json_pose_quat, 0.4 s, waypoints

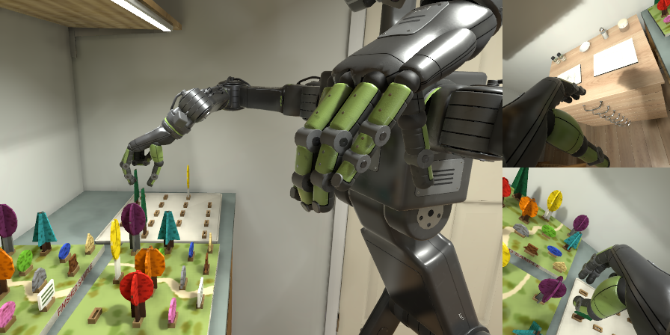R 483 -292 1039, 14 -3 -99, 94 -32 14, 27, tips 15 26 125, 23 67 126, 6 68 125, -10 41 65, -21 39 59. L 358 360 1203, 0 0 -100, -100 0 0, 96, tips 15 12 123, 21 -106 124, 4 -106 125, -13 -107 122, -28 -104 102. Base. Camera 553 587 1282, -36 -90 -24, -93 37 2
{"right": {"position": [0.483, -0.292, 1.039], "rotation": [0.054, 0.812, 0.579, 0.047], "gripper": 0.027, "thumb": [0.015, 0.026, 0.125], "index": [0.023, 0.067, 0.126], "middle": [0.006, 0.068, 0.125], "ring": [-0.010, 0.041, 0.065], "little": [-0.021, 0.039, 0.059]}, "left": {"position": [0.358, 0.360, 1.203], "rotation": [0.001, 0.707, -0.707, -0.001], "gripper": 0.096, "thumb": [0.015, 0.012, 0.123], "index": [0.021, -0.106, 0.124], "middle": [0.004, -0.106, 0.125], "ring": [-0.013, -0.107, 0.122], "little": [-0.028, -0.104, 0.102]}, "base": [0.000, 0.000, 0.000]}

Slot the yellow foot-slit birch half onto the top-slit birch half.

{"right": {"position": [0.415, -0.426, 1.039], "rotation": [0.054, 0.812, 0.579, 0.046], "thumb": [0.015, 0.026, 0.124], "index": [0.024, 0.068, 0.126], "middle": [0.006, 0.067, 0.125], "ring": [-0.010, 0.040, 0.066], "little": [-0.021, 0.039, 0.060]}, "left": {"position": [0.358, 0.359, 1.204], "rotation": [0.000, 0.707, -0.707, -0.001]}}
